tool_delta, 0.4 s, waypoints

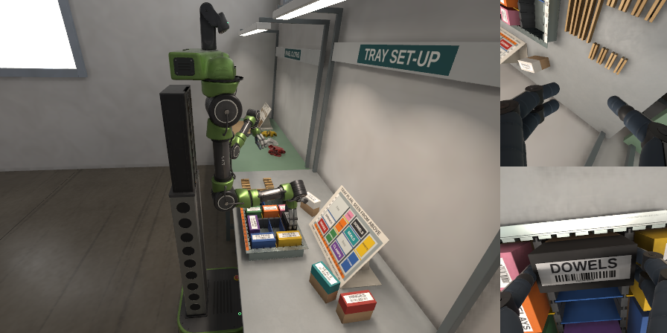R 226 825 1037, 0 100 -1, 11 -1 -99, 110, tips 0 -63 146, 12 64 147, -12 64 147. L 98 657 1624, 39 84 -38, -29 50 82, 59, tips 0 39 145, 12 -38 147, -12 -38 146. Base. Camera 1791, 1 45 89, 100 -2 0

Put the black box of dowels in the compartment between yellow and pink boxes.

R500500513500500500506t500497500i500503500m500503500 L500500500500500500501t500500500i500500500m500500500 B500500500
